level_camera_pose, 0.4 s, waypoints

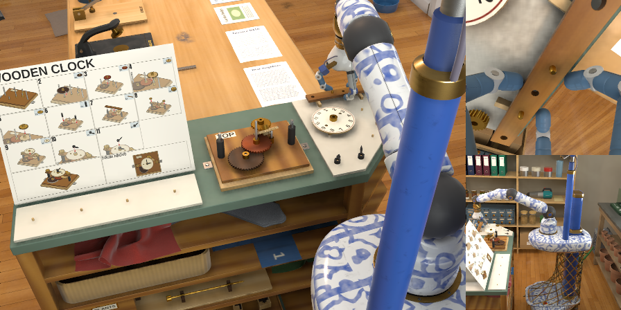R 262 864 1247, 1 100 0, -25 1 97, 48, tips 0 -32 134, 28 16 134, -28 16 134. Base. Camera 1788, -3 65 76, 100 5 0
R565716562501600500475501597048t500500500i500500500m500500500 B500500500

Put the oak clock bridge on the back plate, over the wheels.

R565716562501600500475501597039t500501499i493496499m506496499
